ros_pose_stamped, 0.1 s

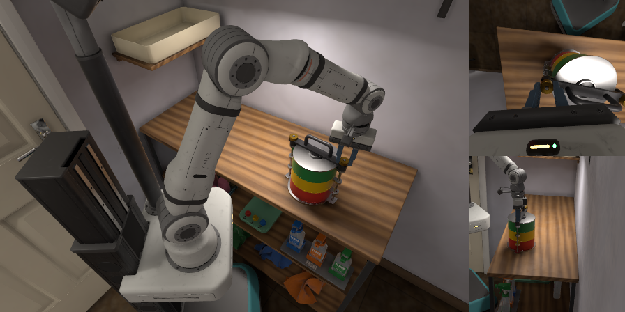R 526 193 214, 0 0 -100, -89 46 0, 25. Base. Camera 236 -379 810, -5 72 -70, 100 0 -7
pose: {position: {x: 0.5263, y: 0.1929, z: 0.2143}, orientation: {x: -0.521, y: 0.854, z: 0.001, w: 0.001}}
gripper: {position: 0.0250}
base: {forward: 0.0000, left: 0.0000, turn_left: 0.000}

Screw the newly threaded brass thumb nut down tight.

pose: {position: {x: 0.5255, y: 0.1925, z: 0.2151}, orientation: {x: -0.432, y: 0.902, z: 0.001, w: 0.002}}
gripper: {position: 0.0400}
base: {forward: 0.0001, left: 0.0000, turn_left: 0.000}
